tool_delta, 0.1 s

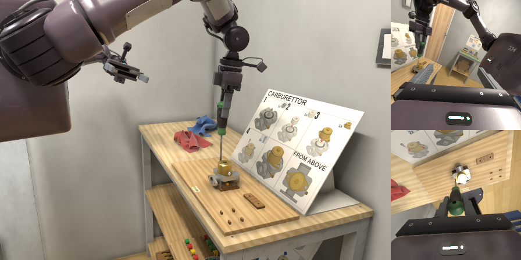R 85 194 863, -13 99 -1, 11 0 -99, 32. L -219 101 1009, 46 7 -89, -83 -33 -45, 110. Base. Camera 427, 0 28 96, 100 -1 0

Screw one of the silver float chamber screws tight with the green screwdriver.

R500502502507500554468 L500500500 B500500500
